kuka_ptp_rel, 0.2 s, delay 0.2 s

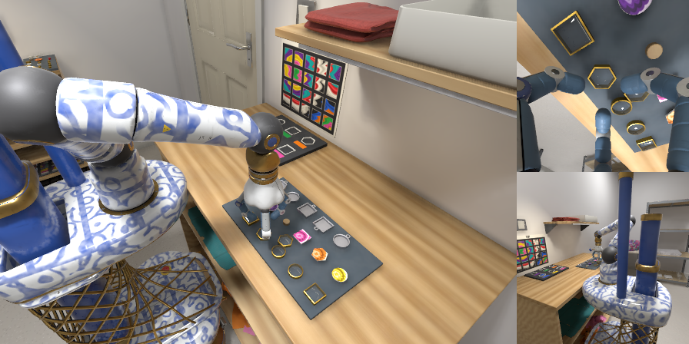R joints -70 -50 -100 116 -55 66 54, 305 -317 49, 1 0 -100, 51 -86 0, 40, tips 0 -28 132, 24 14 133, -24 14 132. Torso joints 437. Base. Camera 65 -678 556, 42 66 -63, 84 -55 -2

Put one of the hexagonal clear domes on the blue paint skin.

PTP_REL {A1 -0.15, A2 -0.03, A3 -0.09, A4 -0.03, A5 -0.03, A6 -0.03, A7 0.07}
GRIP(40.3)
